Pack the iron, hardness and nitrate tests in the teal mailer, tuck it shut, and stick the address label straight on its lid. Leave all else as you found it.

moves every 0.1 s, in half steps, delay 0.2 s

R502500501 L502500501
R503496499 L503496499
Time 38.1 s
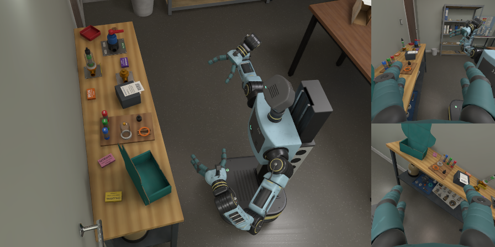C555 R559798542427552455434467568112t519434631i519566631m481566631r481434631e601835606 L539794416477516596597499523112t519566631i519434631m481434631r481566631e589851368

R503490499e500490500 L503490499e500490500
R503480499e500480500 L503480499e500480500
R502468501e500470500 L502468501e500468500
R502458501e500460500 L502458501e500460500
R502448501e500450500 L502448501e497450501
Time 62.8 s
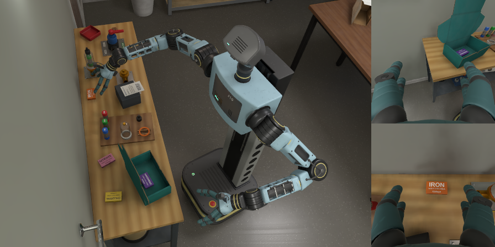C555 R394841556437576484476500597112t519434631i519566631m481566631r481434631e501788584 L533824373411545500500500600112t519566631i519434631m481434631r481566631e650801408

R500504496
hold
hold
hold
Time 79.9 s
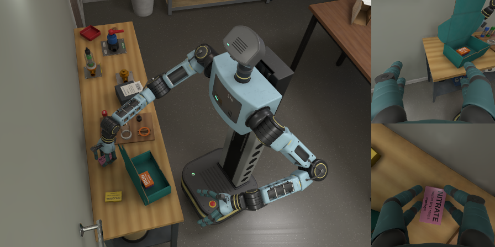C555 R417851445475593472426500567040t519472631i519528631m481530632r481470631e483799518 L533824373411545500500500600112t519566631i519434631m481434631r481566631e650801408

R499402577489484487500r500505499e478484574
R510400587489486487500
R529402586490490490500m500495499
R550408579491494491500m500494499
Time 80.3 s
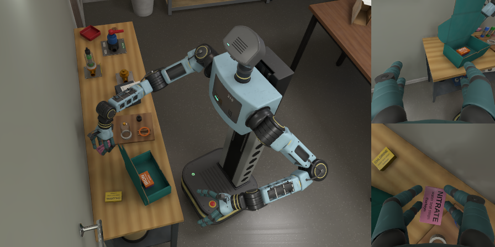C555 R417835455484592464420509560040t519472631i519528631m481529631r481471631e480797530 L533824373411545500500500600112t519566631i519434631m481434631r481566631e650801408

R576420561495498493500r500506499
R601438536497504494500
R617460506499510497500
R622482475501514498500
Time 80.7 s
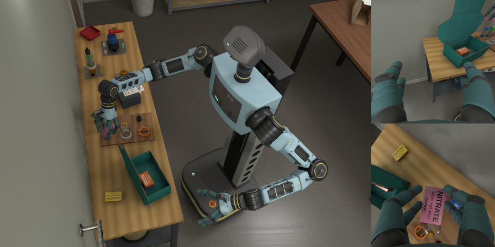C555 R427820467488591459419515557040t519472631i519528631m481529631r481471631e481798544 L533824373411545500500500600112t519566631i519434631m481434631r481566631e650801408

R618502450504518502500m500493498
R610518427504520505500r500507499
R598528412504524505500
R587534402505524507500
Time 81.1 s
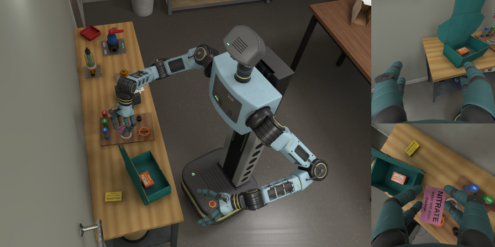C555 R447817462484591461425514564040t519472631i519528631m481529631r481471631e485803544 L533824373411545500500500600112t519566631i519434631m481434631r481566631e650801408

R575536395505526507500m500493499e513516405
R565540392506526510500
R554542388506526510500r500508499
R547544387505526512500m500492499
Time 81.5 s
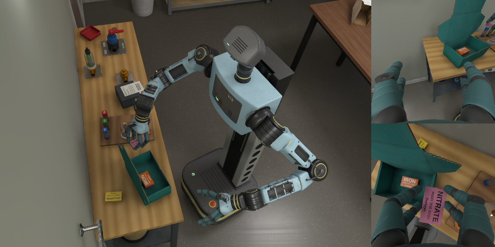C555 R463824442473591469437508577040t519472631i519528631m481529631r481471631e487807527 L533824373411545500500500600112t519566631i519434631m481434631r481566631e650801408

R538540396505522512500
R529530416504518509500r500508499
R519520444502512505500
R510510473
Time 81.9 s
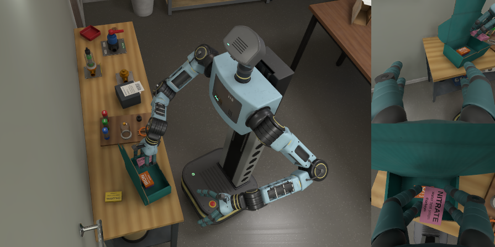C555 R468831424464590477447501585040t519472631i519528631m481529631r481471631e492806508 L533824372411545500500500600112t519566631i519434631m481434631r481566631e650801408

Rm500491499
Rr500509498
hold
Rm500491498
